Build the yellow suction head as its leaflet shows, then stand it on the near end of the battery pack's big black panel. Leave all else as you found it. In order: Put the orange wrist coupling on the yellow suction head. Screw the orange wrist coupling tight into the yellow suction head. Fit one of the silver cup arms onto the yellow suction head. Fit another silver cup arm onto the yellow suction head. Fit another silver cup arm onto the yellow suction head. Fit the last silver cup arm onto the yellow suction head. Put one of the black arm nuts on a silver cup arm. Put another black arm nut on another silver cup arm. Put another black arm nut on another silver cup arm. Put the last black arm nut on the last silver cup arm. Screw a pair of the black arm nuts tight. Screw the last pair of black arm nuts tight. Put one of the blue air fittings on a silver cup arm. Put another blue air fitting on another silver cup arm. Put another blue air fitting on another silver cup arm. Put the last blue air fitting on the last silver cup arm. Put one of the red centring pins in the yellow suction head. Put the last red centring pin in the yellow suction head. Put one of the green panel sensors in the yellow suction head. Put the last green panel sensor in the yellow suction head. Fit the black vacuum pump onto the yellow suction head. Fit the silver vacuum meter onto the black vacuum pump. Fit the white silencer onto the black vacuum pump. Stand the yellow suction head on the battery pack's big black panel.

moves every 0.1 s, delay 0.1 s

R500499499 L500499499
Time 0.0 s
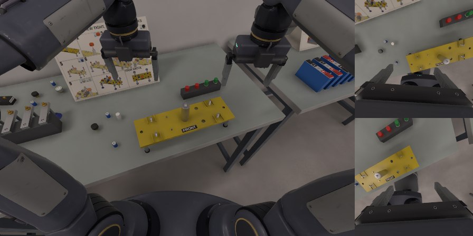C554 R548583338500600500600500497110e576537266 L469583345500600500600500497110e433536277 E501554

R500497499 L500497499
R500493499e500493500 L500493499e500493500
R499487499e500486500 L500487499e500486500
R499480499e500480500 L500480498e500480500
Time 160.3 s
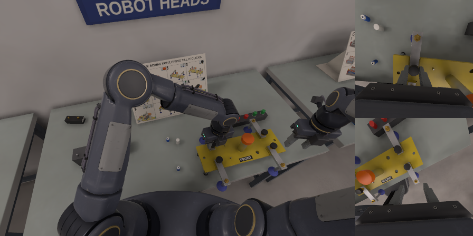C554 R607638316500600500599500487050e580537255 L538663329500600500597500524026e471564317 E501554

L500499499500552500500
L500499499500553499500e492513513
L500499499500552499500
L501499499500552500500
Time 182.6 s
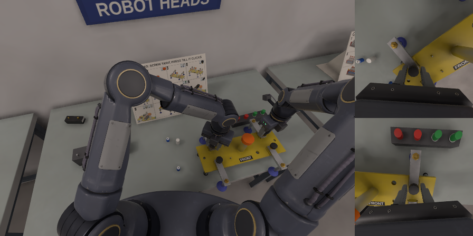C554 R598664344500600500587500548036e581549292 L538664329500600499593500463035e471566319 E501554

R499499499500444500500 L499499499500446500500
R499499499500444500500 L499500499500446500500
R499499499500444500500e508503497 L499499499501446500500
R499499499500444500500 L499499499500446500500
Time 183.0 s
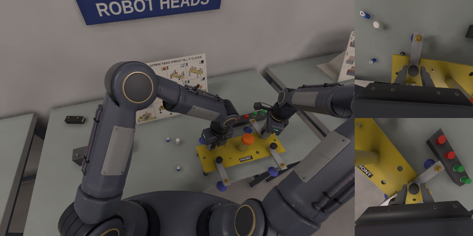C554 R598664344500600500513500599036e588551289 L538664329500600500587500549035e476560311 E501554

R498499499501443500500 L499499499500446500500
R499499499501445500500 L499499500500447500500e510494487
R499499499500443500500 L499499499501445500500
R499499499500443499500 L499499499501445500500
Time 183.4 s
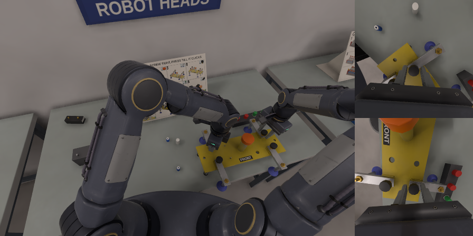C554 R598664344500600500436500577036e592552286 L538664329500600500526500597035e481556305 E501554

R499499499500447500500 L499499499500450500500e517493480
R499499499500467500500 L499499499500469500500
L499500499500488500500
hold
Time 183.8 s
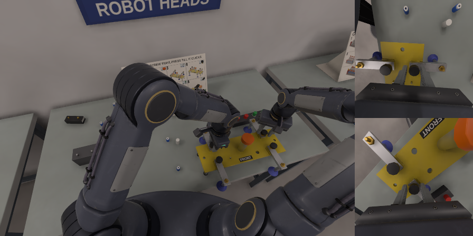C554 R598664344500600500407500536036e595553285 L538664329500600500477500597035e486554299 E501554

R499499499500500500465 L499499499500501500465
L499499499
hold
hold
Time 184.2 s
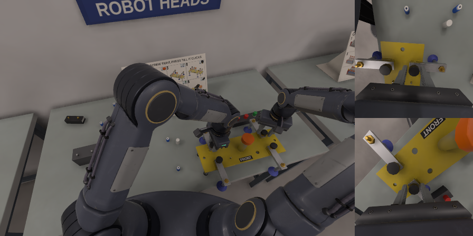C554 R598664344500600500407500536036e595553285 L538664329500600500478500598027e486554299 E501554

hold
hold
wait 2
R499499499500523500500 L499499499500522499500e501500499
R499499499500546500500 L499499499500544499500
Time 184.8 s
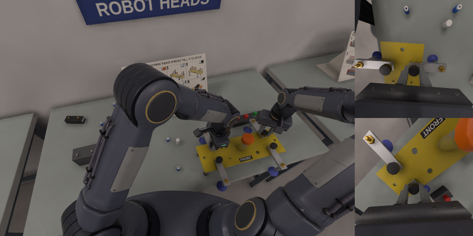C554 R598664344500600500407500536027e595553285 L538664329500600500478500598026e486554299 E501554

R499499499500556500500 L499499499500553500500
R499499499500556500500 L499499499500553500500
R499499499500557500500 L499499499500554500500
R499499499500556500500 L499499499500554499500e486508519
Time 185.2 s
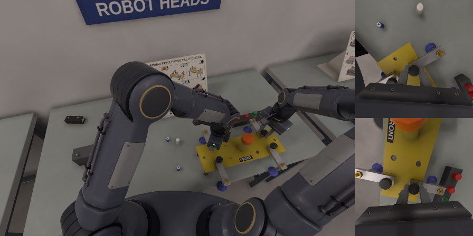C554 R598664344500600500465500594027e590551288 L538664329500600500556500583026e482556304 E501554

R499499499500556500500 L499499499500554499500
R499499499500557500500 L500499500500554500500
R499499499500556500500 L500499500500553500500
R499499499500557500500 L500499500500555500500e488512518
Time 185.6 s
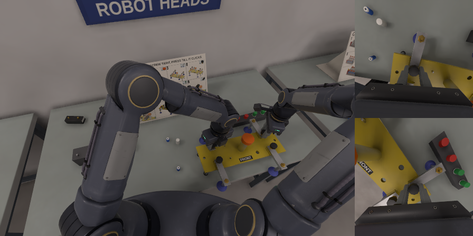C554 R598664344500600500546500589027e585550290 L538664329500600500598500519026e477559311 E501554

R499499499500556500500 L500500500500554500500
R499499499500556500500 L500500500500553500500
R499499499499556500500 L500500500500554500500
R499499499499556500500 L500500500500554500500
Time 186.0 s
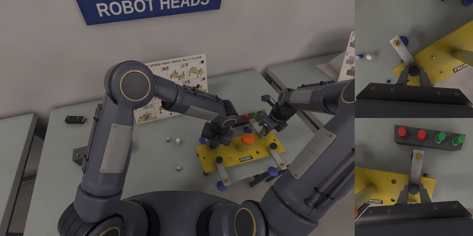C554 R598664344500600500593500536027e581549292 L538664329500600500588500452026e473563316 E501554

R499499499500556500500e482500510 L500500499500553500500e491515514
R499499499500557500500 L501500499500554500500
R499499499500556500500 L501500499500554500500
R499499499500557500500 L501500499500555500500
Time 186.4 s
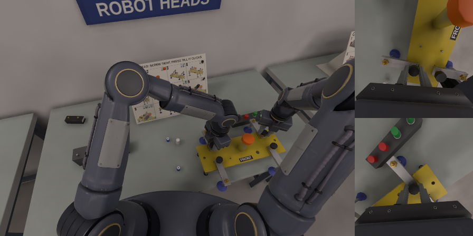C554 R599664344500600500585500447027e573548296 L538664329499600500517500401026e469570322 E501554

R499499499500556500500 L501500499499554500500
R499499499500557500500 L501500499499555500500e493516511
R499499499500555500500 L501500499499553499500
R499499499500556500500 L501500498499554499500
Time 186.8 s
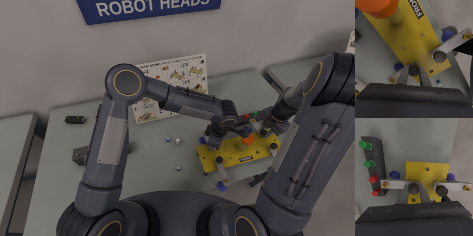C554 R598664344500600500518500402027e565549300 L538664329499600500442500419026e466575326 E501554

R499499499500557500500 L501500498499555500500
R499499499500557500500 L500500498500555500500e495515509
R499499499500555500500 L500500498500553500500
R499499499500556500500 L500500498499554500500
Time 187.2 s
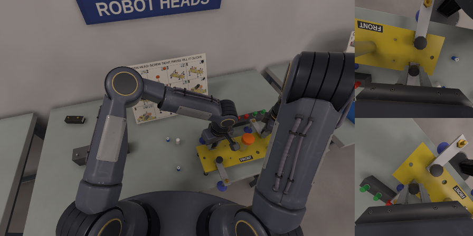C554 R598664344500600500439500421027e557551305 L538664329499600501401500485026e464580329 E501554

R499499499500556500500 L500500498499554500500
R499499499500557500500 L500500498500555500500e497515507
R499499499500556500500 L500500498500554500500
R499499499499556500500 L500500498500554500500e497516507
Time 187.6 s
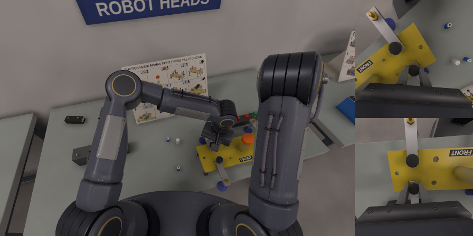C554 R598664344500600500400500491027e548555310 L538664329500600501420500560026e462585332 E501554

R499499499499556500500 L500500498500554500500e496520508
R499499499500552500510 L499500499500550500510
R499499499500534500509 L499500499500532500509
L499500499500512500500
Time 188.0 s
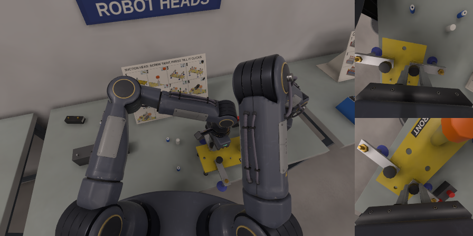C554 R598664344500600500423500563027e541561315 L538664329500600500481500598026e461591334 E501554

hold
R499499498500496500500 L499499499500496500500
R499499499500478500500e505497498 L499499499500476500500
R500499499500458500500 L500499499500456500500
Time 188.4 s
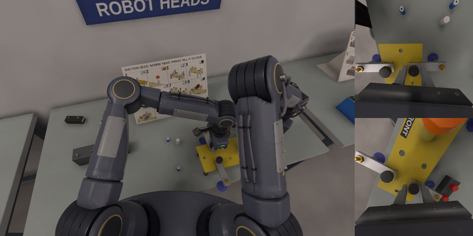C554 R598664344500600500422500562036e541560314 L538664329500600500480500598035e461590334 E501554

R500499499500448500500 L500499498500446500500e502492497
R500499498500447500500 L499499498500444500500
R499499499501446500500 L498500499500443500500
R499499499501446500500 L499499499500444500500e503489495
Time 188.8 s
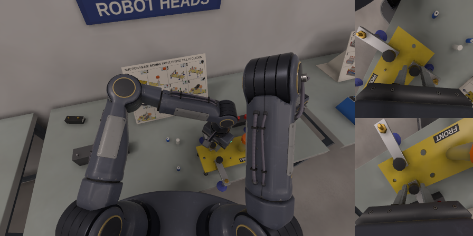C554 R598664344500600500400500492036e549555309 L538664329500600500416500555035e462585332 E501554

R499499499500447500500 L499499499500445500500
R499499499500446500500 L499499500500443500500
R499499499500446500500 L499499499500443500500e505489494
R499499499500446500500 L499499498500443500500
